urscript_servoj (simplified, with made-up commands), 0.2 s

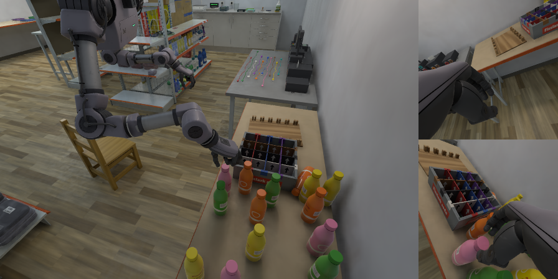R joints -4 32 104 35 -61 -4, 465 -405 963, 0 0 -100, 98 20 0, 39, tips 15 20 125, 23 74 125, 5 74 125, -11 40 66, -27 38 60. L joints -42 12 135 10 -52 8, 268 276 965, 5 -11 -99, -100 3 -5, 20, tips 15 -29 124, 22 -64 125, 5 -65 125, -11 -41 66, -27 -38 60. Torso joints 618. Base. Camera 417 -938 1496, -1 78 -62, 100 0 -2
right: servoj([-0.0777, 0.5526, 1.8163, 0.6084, -1.0584, -0.0785])
right: rq_move(151)
right: set_thumb([0.015, 0.020, 0.125])
right: set_index([0.023, 0.074, 0.125])
right: set_middle([0.005, 0.074, 0.125])
right: set_ring([-0.011, 0.040, 0.066])
right: set_little([-0.027, 0.038, 0.060])
left: servoj([-0.7292, 0.2067, 2.3566, 0.1696, -0.9117, 0.1417])
left: rq_move(201)
left: set_thumb([0.015, -0.029, 0.124])
left: set_index([0.022, -0.064, 0.125])
left: set_middle([0.005, -0.065, 0.125])
left: set_ring([-0.011, -0.041, 0.066])
left: set_little([-0.027, -0.038, 0.060])
set_torso([0.618])
set_base([0.000, 0.000, 0.0000])

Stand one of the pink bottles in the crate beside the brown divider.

right: servoj([-0.0756, 0.5246, 1.7731, 0.5970, -1.0276, -0.1119])
right: rq_move(178)
right: set_thumb([0.015, 0.025, 0.125])
right: set_index([0.023, 0.069, 0.125])
right: set_middle([0.005, 0.069, 0.125])
left: servoj([-0.7298, 0.2095, 2.3565, 0.1704, -0.9105, 0.1437])
left: rq_move(200)
left: set_index([0.022, -0.065, 0.125])
set_base([0.000, 0.000, 0.0004])
